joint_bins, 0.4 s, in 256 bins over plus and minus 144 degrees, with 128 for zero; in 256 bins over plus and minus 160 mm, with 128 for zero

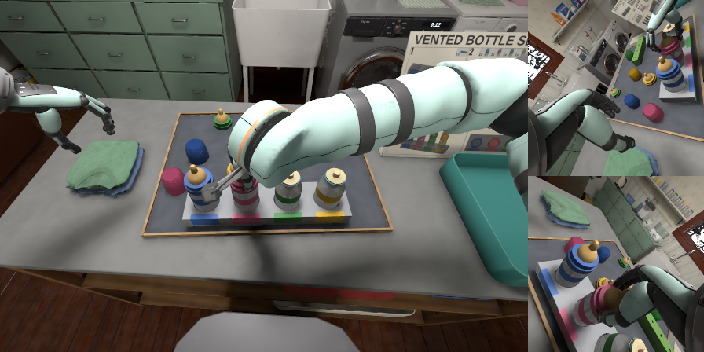R joints 102 34 -78 121 85 -95 117, 404 65 141, 1 1 -100, 90 43 1, 44, tips 13 12 105, 18 67 105, 4 68 105. L joints 51 115 -37 124 130 -54 9, 420 326 214, 0 0 -100, -82 58 0, 46, tips 12 -10 105, 18 -68 105, 3 -69 105. Torso joints 218. Base. Head 3 45. Camera 151 7 492, 59 4 -81, 6 -100 -1

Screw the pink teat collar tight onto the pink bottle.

122 132 134 129 126 139 101 91 128 128 128 128 128 128 128 128 128 128 128 128 128 128 128 128 147 128 128 128 128 128 128 128 128 128 128 128 128 128 128 128
